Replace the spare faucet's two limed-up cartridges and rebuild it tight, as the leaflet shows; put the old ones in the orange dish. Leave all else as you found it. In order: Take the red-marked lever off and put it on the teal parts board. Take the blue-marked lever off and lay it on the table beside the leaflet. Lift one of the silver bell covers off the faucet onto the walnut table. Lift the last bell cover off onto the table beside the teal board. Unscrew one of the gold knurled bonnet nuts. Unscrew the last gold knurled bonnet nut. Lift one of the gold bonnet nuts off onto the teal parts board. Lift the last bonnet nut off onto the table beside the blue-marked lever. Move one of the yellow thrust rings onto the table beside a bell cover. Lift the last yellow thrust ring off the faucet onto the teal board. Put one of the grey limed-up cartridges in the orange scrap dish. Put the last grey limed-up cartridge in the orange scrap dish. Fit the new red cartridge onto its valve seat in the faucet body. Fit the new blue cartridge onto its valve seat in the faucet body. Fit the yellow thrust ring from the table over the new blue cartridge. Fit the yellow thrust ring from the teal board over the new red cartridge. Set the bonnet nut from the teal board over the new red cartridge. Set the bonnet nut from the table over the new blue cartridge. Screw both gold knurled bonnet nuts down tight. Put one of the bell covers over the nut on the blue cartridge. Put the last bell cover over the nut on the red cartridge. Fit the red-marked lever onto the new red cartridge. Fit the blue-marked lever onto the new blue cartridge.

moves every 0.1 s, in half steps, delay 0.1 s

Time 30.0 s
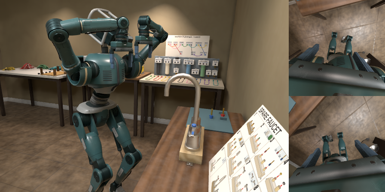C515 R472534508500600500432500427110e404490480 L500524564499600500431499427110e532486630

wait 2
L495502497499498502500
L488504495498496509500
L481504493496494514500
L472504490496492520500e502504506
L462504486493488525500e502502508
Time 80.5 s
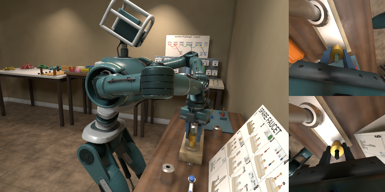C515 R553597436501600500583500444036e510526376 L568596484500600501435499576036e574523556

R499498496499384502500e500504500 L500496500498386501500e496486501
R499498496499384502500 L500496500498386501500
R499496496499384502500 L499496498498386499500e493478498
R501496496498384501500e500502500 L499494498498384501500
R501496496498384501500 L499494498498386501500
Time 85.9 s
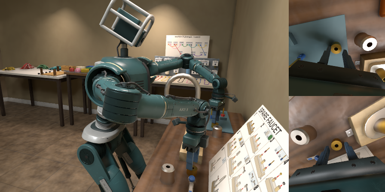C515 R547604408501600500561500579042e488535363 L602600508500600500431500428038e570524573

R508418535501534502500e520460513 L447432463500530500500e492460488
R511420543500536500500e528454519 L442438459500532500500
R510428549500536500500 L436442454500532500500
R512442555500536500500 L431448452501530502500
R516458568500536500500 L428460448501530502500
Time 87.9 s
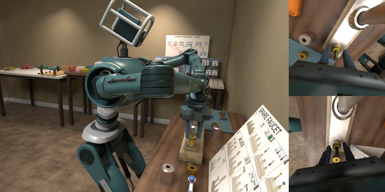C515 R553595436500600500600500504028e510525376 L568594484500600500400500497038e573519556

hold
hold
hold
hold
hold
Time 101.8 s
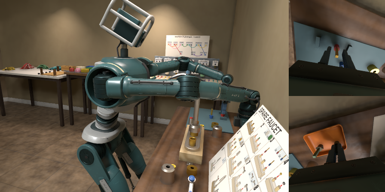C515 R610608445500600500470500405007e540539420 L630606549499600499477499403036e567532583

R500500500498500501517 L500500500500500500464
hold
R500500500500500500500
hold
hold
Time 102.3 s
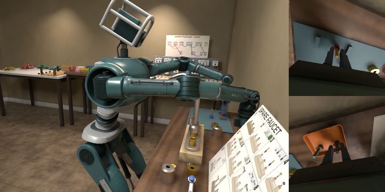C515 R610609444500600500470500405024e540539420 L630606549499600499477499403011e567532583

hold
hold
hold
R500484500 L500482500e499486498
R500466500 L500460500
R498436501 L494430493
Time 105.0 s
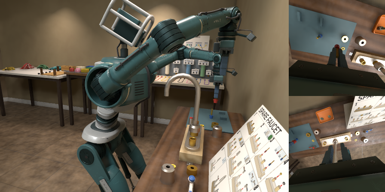C515 R580531445500600500470500405024e519496406 L604573521500600500469500405007e562514582

B500501500
B499504500
B499509500
B499514500
B498518500
B498521500
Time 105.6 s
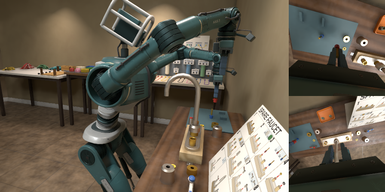C515 R580531448500600500470500405024e519496410 L605573524500600500469500405007e563514586

B497525500
B497529500
B497532500
B497534500
B497536500
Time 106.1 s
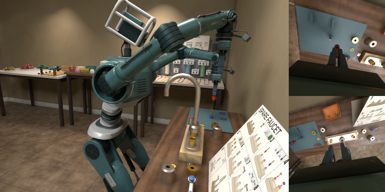C515 R583531462500600500470500405024e522496423 L608573538500600500469500405007e565514599

B496537500
B496538500
B496539500
B496539500
B496538500
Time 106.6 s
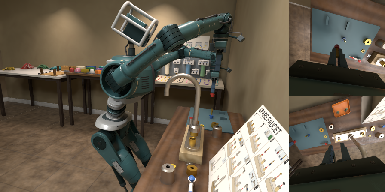C515 R588531483500600500470500405024e527496447 L612573559500600500469500405007e570514623

B497536500
B497534500
B497532500
B497529500
B497526500
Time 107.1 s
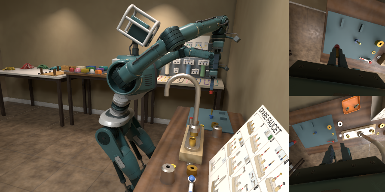C515 R592531501500600500470500405024e531496464 L616573577500600500469500405007e574514640

B498523500
B498519500
B499514500
B499509500
B500505500
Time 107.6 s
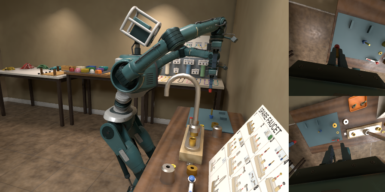C515 R594531511500600500470500405024e533496473 L618573587499600500469500405007e576514648

hold
hold
hold
hold
hold
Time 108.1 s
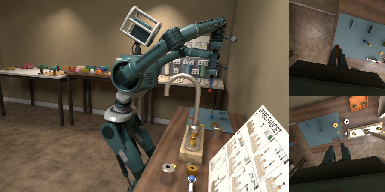C515 R594531512500600500470500405024e533496474 L619573588500600500469500405007e576514650

R509512508500500500512
R518526520
R534548536500502500500
R544566550
R546580557
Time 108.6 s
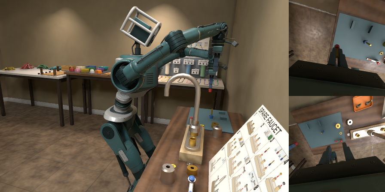C515 R600540519500600500469500405036e539500479 L619573588500600500469500405007e576514650

R544584558500502500500e539534547
R538586558499510498500
R530588558499518498500
R521592558499524498500
R516592556501526498500
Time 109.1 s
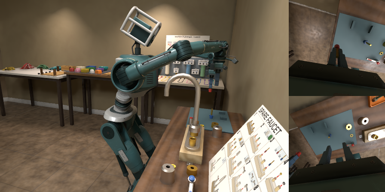C515 R609563535500600499458499409036e549511491 L619573588500600500469500405007e576514650

R511594557502526499500e522540537
R508594554500526500500e519538542
R504588543499522498500
R504578528501518498500
R502558514502510499500
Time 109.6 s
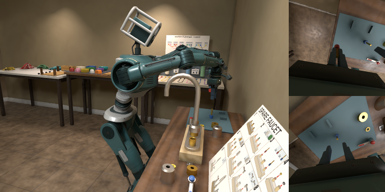C515 R611585546500600500441500419036e553519499 L619573588500600500469500405007e576514650

R502538506500506500500
R501522502
R501512502
hold
hold
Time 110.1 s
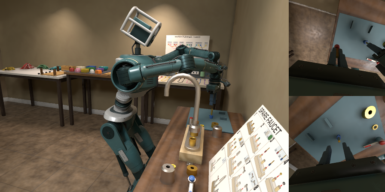C515 R611593548500600500438500422036e555525500 L619573588500600500469500405007e576514650

hold
R498508492
R497518484502502501500
R497536484
R499552490e505522494
R499554496e504522501
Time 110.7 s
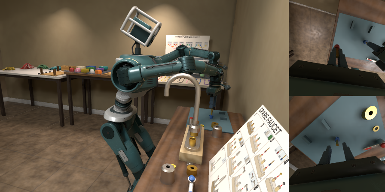C515 R610600545499600501437500422036e555528497 L619573588500600500469500405007e576514650

R500546500e503520503
R500534500
R500524500
R500512500
hold
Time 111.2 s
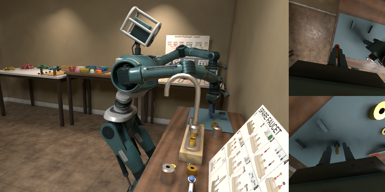C515 R610608545499600501437500422036e556532498 L619573588500600500469500405007e576514650

hold
R500500500500500500464
hold
hold
hold
hold
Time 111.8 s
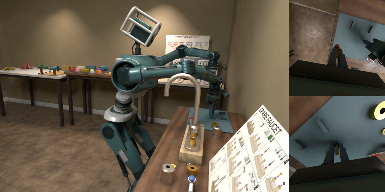C515 R610608545499600501437500422008e556532498 L619573588500600500469500405007e576514650

hold
hold
hold
R500482500
R500460500
R499430498
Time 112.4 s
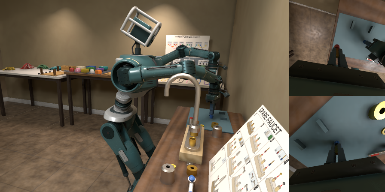C515 R610607545499600501437500422007e556531498 L619573588500600500469500405007e576514650

R497406497
R492392488e483440486
R488392481e480436483
R485392477e477442480
R484392474e477448480
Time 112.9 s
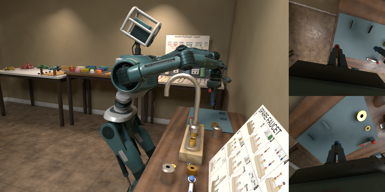C515 R609580542500600501437501422007e551515493 L619573588500600500469500405007e576514650

R481396470e475450478
R481396464501498502500e473452479
R476404453e470456469
R472414440500496500500e466460456
R467432422500486500500e461468439
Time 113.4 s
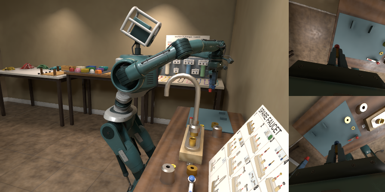C515 R605556534499600501438500422007e545505488 L619573588500600500469500405007e576514650

R463450411498476501500e458480429
R459472404499470502500e455492419
R460490399499470502500e452502416
R459502397500472500500e450510417
R463508403500474500500e448514424
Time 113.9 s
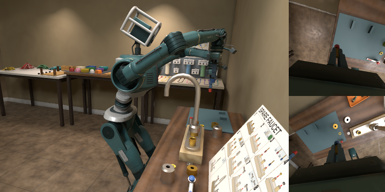C515 R595544510500600500455500411007e534500468 L619573588500600500469500405007e576514650

R472508425500482500500
R481506451499488502500
R491502478
R496500493
hold
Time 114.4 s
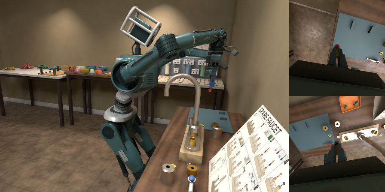C515 R588546493499600500470500405007e525503455 L619573588500600500469500405007e576514650

hold
hold
B500497500
B501493500
B501489500
B502485500
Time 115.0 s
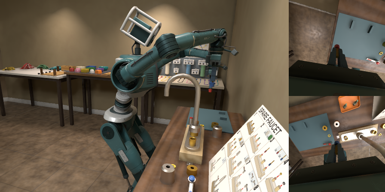C515 R588546491499600500469500405007e524503453 L618573586500600500469500405007e576514647

B502480500
B503476500
B503473500
B503470500
B503467500
